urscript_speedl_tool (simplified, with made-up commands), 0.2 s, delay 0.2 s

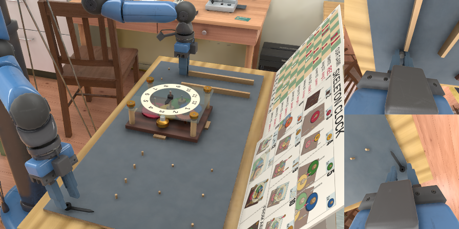R -241 641 608, 22 96 -15, -56 0 -83, 30. L 43 663 1276, 0 100 0, -31 0 -95, 14. Base. Camera 685, 0 56 83, 100 0 0

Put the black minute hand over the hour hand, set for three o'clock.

right: speedl(in_tool([-0.015, 0.000, 0.046, 0.00, 0.00, 0.00]), a=5)
right: rq_move(175)
left: speedl(in_tool([0.000, 0.000, 0.000, 0.00, 0.00, 0.00]), a=5)
left: rq_move(255)
set_base([0.000, 0.000, 0.00])
